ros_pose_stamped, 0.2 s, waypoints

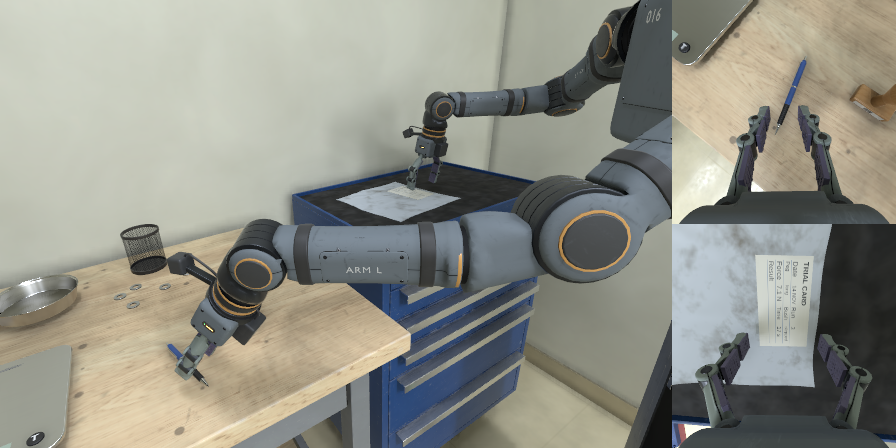R 442 -453 101, 16 -13 -98, -62 -79 0, 90. L 753 272 44, 58 -8 -81, -13 -99 0, 38. Camera 447 629 416, 22 -90 -38, -97 -22 -5
right_pose: {position: {x: 0.4416, y: -0.4534, z: 0.1010}, orientation: {x: 0.940, y: -0.326, z: 0.098, w: 0.036}}
right_gripper: {position: 0.0898}
left_pose: {position: {x: 0.7532, y: 0.2718, z: 0.0443}, orientation: {x: 0.949, y: -0.062, z: 0.309, w: 0.021}}
left_gripper: {position: 0.0380}

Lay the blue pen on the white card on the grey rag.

right_pose: {position: {x: 0.4422, y: -0.4532, z: 0.1050}, orientation: {x: 0.940, y: -0.326, z: 0.097, w: 0.035}}
left_pose: {position: {x: 0.7532, y: 0.2721, z: 0.0440}, orientation: {x: 0.949, y: -0.062, z: 0.310, w: 0.021}}
